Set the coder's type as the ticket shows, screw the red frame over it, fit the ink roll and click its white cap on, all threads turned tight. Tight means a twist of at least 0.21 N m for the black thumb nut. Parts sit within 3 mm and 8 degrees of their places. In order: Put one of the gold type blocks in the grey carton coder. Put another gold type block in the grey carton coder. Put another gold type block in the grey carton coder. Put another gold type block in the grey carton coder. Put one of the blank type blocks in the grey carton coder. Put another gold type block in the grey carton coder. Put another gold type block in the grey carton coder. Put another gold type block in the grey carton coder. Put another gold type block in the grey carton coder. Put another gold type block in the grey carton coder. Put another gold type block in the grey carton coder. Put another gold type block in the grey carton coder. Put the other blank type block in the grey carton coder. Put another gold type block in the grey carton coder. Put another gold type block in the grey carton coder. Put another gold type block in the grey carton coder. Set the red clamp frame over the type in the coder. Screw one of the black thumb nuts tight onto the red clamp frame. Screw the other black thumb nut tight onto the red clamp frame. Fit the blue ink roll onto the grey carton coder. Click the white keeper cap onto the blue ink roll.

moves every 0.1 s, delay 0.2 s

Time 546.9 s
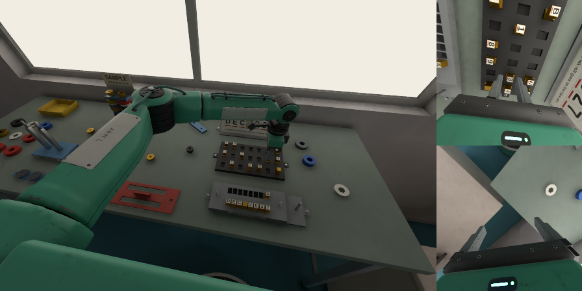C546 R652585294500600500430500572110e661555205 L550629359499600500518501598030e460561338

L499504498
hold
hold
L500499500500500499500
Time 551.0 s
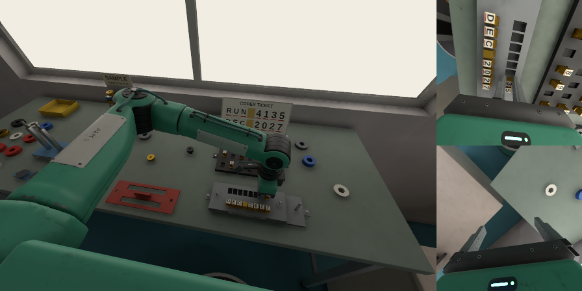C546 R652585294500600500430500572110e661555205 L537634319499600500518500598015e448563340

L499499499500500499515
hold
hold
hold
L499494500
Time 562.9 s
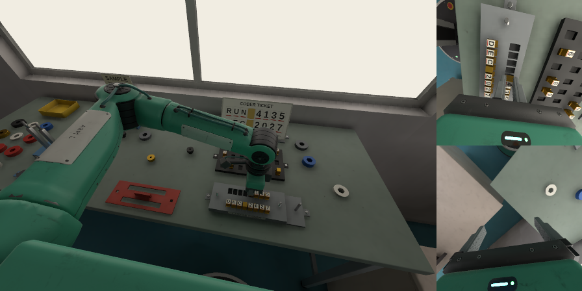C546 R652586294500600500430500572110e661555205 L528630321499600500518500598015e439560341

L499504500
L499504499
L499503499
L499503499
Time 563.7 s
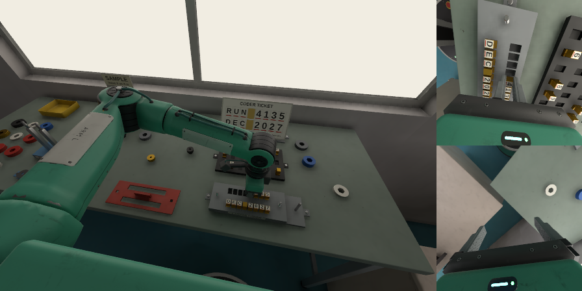C546 R652586294500600500430500572110e661555205 L528634321499600501518500598015e439563341

hold
hold
L499499499500500500515
hold
hold
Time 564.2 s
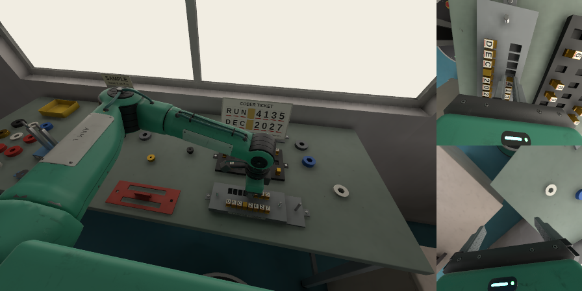C546 R652586294500600500430500572110e661555205 L528634321499600501518500598015e439563341

hold
L499493500
L499482500
L503477503
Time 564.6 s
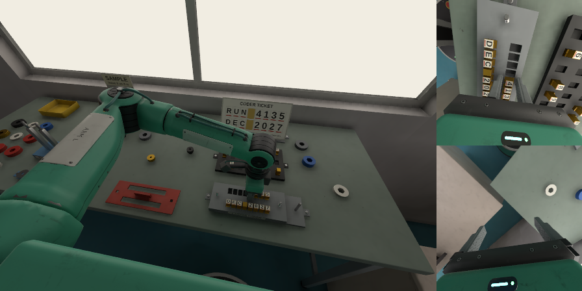C546 R652586294500600500430500572110e661555205 L528634321499600500518500598030e439563341

L510479508
L520486516
L530494524
L537498529e533498498
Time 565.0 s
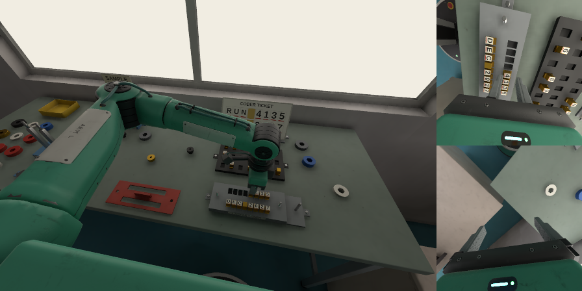C546 R652586294500600500430500572110e662555205 L529627322499600500518500598030e441559341

L539499531
L537499530
L533501526
L524507519
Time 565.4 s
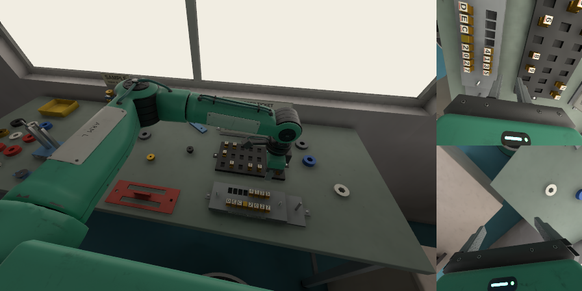C546 R652585294500600500430500572110e661555205 L545623335499600500518500598030e454557340

L513515511
L505520505
L501521502
L499515500
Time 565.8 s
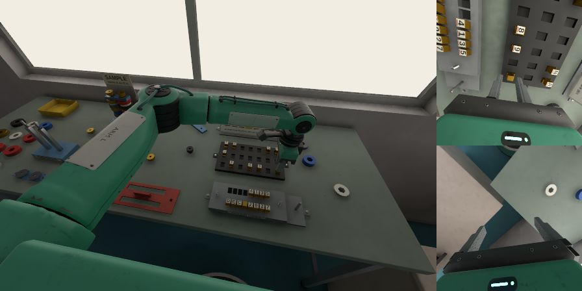C546 R652585294500600500430500572110e661555205 L556626343499600500518501598030e465561337

L498506499
hold
hold
L499499499500500500479
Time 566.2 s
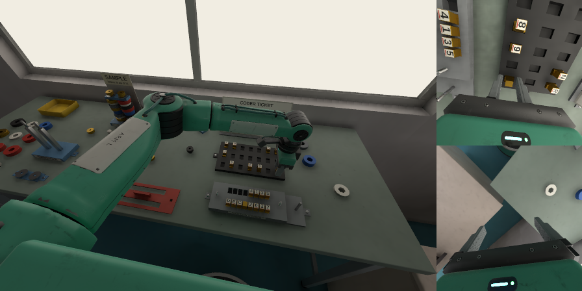C546 R652585294500600500430500572110e661555205 L557634344499600500519500598030e466565337

hold
hold
hold
L499492500
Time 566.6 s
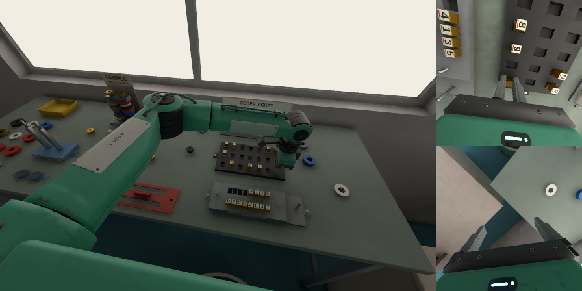C546 R652585294500600500430500572110e661555205 L557634344499600500518500598016e466565337

L499480500500500500494
L495473497
L489473492
L479479486
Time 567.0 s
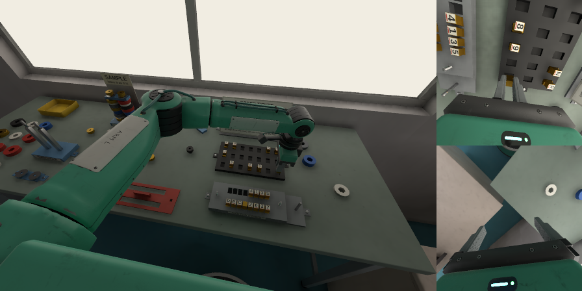C546 R652585294500600500430500572110e661555205 L557628344499600500518500598015e465563337

L467488479e471491506
L458494473500500500500e464493506
L455496471e461495505
L455498470
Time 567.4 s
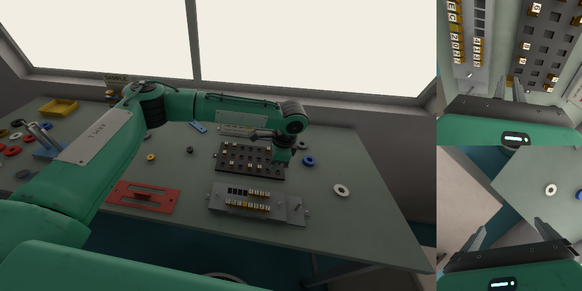C546 R652585294500600500430500572110e661556205 L546622337499600501518500598015e456558339

L456498471
L464502476
L476510483
L487516489
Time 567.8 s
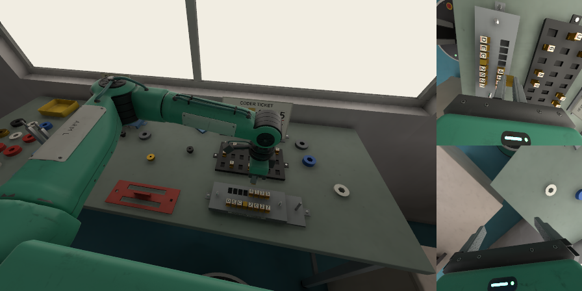C546 R652585294500600500430500572110e662555205 L528621325499600501518499598015e439556341

L496519495
L500515498
hold
L499500499
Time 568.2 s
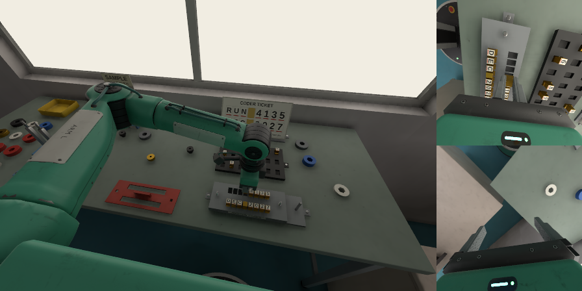C546 R652585294500600500430500572110e662555205 L523628322498600500518500598015e434560341

hold
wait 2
L500501499
L500502499
L499503499
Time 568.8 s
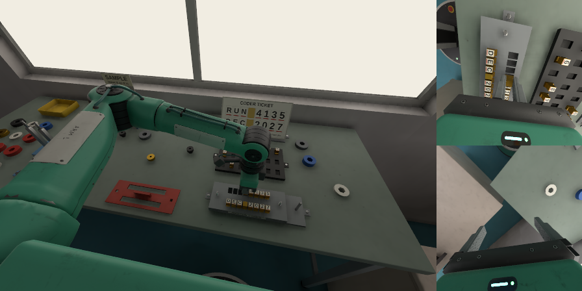C546 R652585294500600500430500572110e662555205 L523629322499600500518500598015e434561341

L499503500
L499504500
L499504499
L499504499
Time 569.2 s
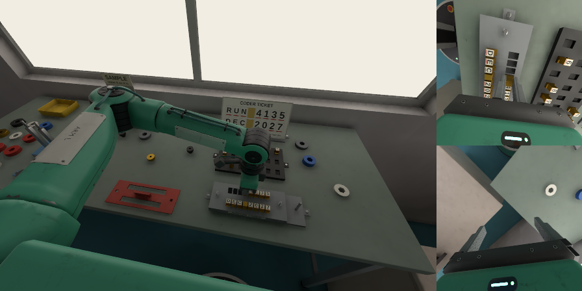C546 R652585294500600500430500572110e662555205 L524630322499600500518500598015e434562341

L499504499e503499500
L499504499
hold
L499500499
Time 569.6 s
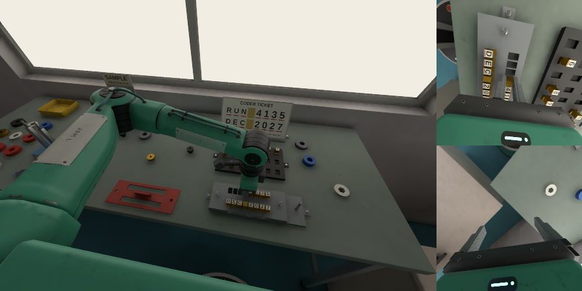C546 R652585294500600500430500572110e662555205 L524633322498600500518500598015e435563340

hold
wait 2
L499499499500500500515
hold
hold
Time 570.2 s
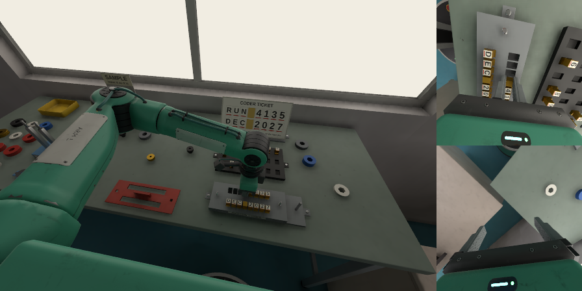C546 R652585294500600500430500572110e662555205 L523633322498600500518500598015e435563341

hold
L499493500
L499483500
L502477504
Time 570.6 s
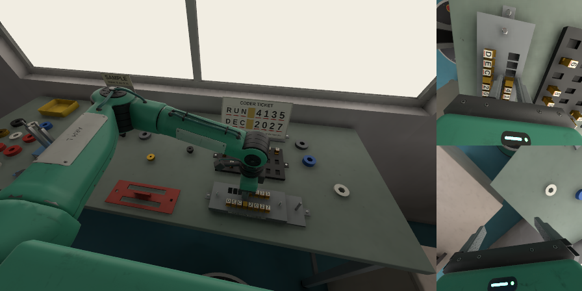C546 R652585294500600500430500572110e662555205 L523633322498600500518500598030e435563341

L506479510
L512486520
L518493532
L522498539
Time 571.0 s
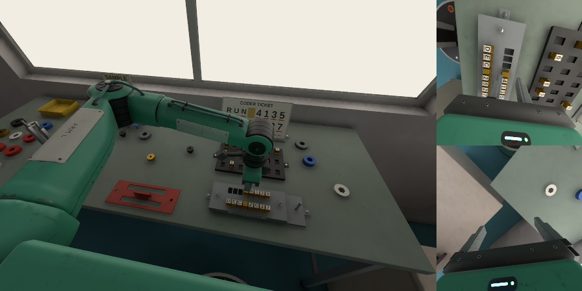C546 R652585294500600500430500572110e662555205 L526625325499600500518500598030e435559341

L524499542
L525499543e526500499
L525499543e528499498
L525499544e533500497
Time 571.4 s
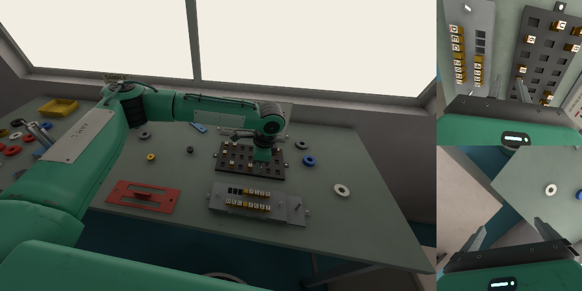C546 R652585294500600500430500572110e661555205 L536624343498600499518501598030e443559341

L526499544
L524499540
L519502534
L513508525
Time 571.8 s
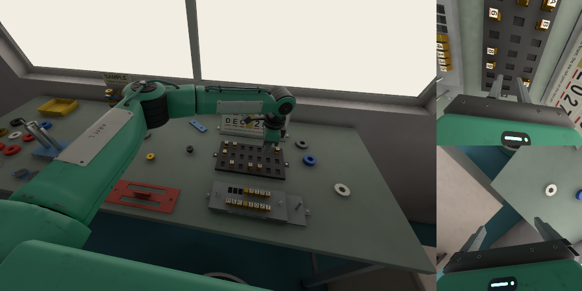C546 R652584294500600500430500572110e661555205 L547623362498600499518501598030e456558339

L507516514
L503520505
L500520501
L499515499
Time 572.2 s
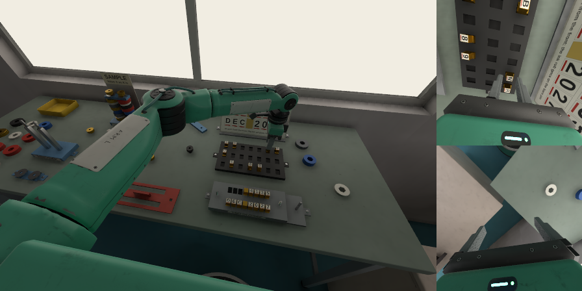C546 R652584294500600500430500572110e661555205 L553628371499600499518501598030e467562337

hold
L499500499
hold
hold
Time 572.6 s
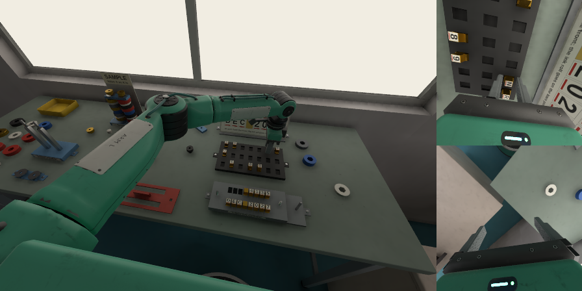C546 R652584294500600500430500572110e661555205 L553633371499600500519500598030e468566336

L499499499500500500479
hold
hold
hold
L499492499
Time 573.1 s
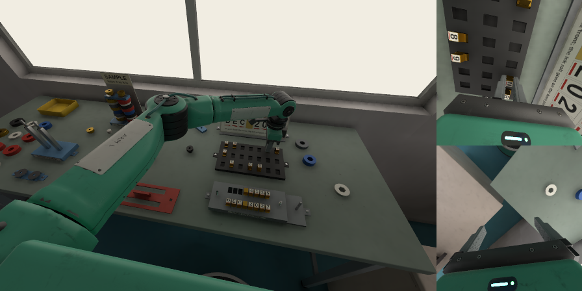C546 R652584294500600500430500572110e661555205 L553633371499600500519500598016e468566336

L499481499500500500494e502488500
L497474496
L493472491
L486478482
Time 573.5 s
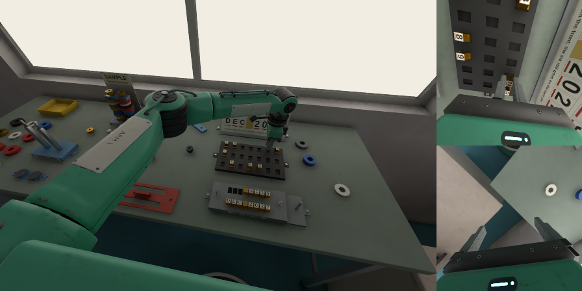C546 R652584294500600500430500572110e661555205 L553630371499600500518500598015e468563336

L478487472
L473495464e465494506
L470497459e465494505
L469497457500500500500e466496504
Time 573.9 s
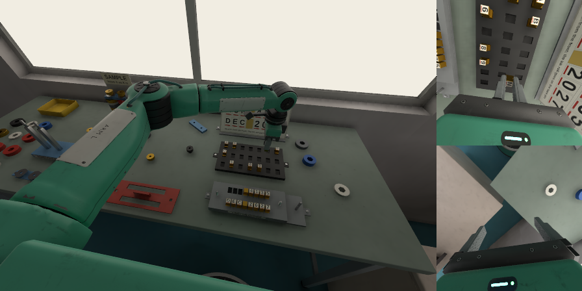C546 R652584294500600500430500572110e661555205 L546621362499600501518500598015e459558339

L469498457e468499502
L468498457e470499501
L468498457e471499500
L470499459e476500499
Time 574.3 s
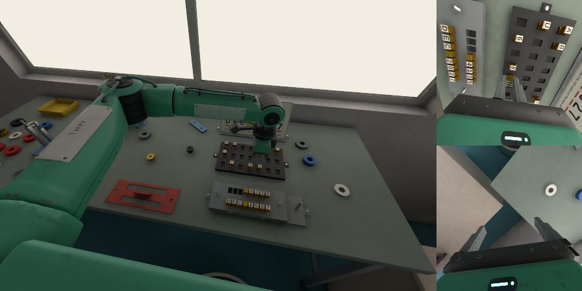C546 R652584294500600500430500572110e661555205 L533620344499600501518499598015e443556341

L472500461e478500499
L477504468e483502499
L486511478e492505500
L494516487
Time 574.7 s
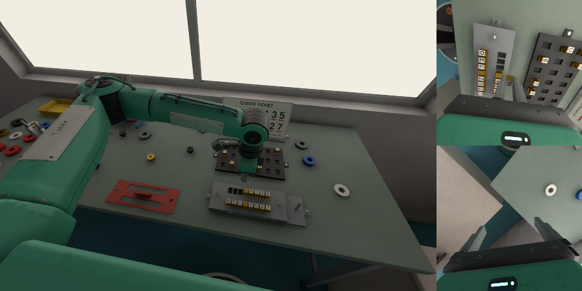C546 R652585294500600500430500572110e662556205 L521621327499600501518499598015e431556340

L499518494
L500514498
hold
L499500499
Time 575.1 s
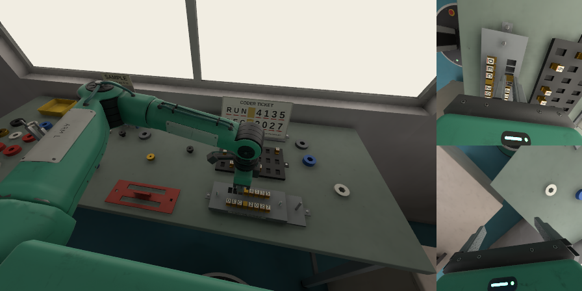C546 R652584294500600500430500572110e662555205 L519628323498600501518500598015e430559340

hold
hold
L499500499
L499501498499499499500
L499502498
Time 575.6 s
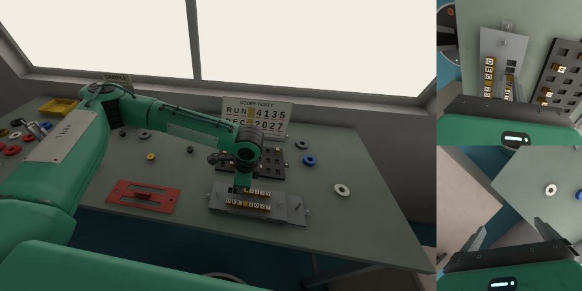C546 R652584294500600500430500572110e662555205 L519628323498600501518499598015e430560340

L499503499
L499503500
L499503499
L499504499
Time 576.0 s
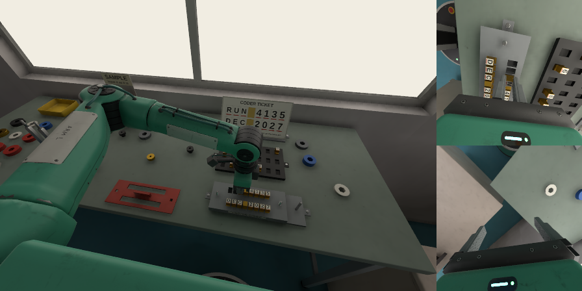C546 R652584294500600500430500572110e662555205 L519630322499600500518500598015e430561340

L499504499
L499503499
L499503499
L499503499
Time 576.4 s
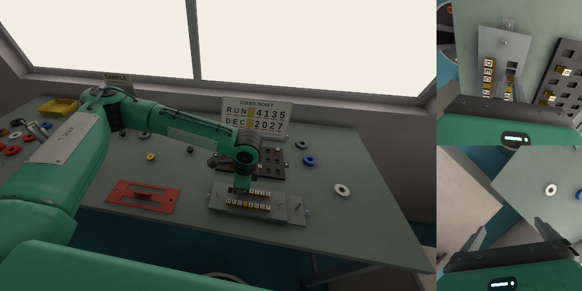C546 R652584294500600500430500572110e662555205 L519632322499600500518500598015e430562340

hold
hold
hold
L499499499500500500515
hold
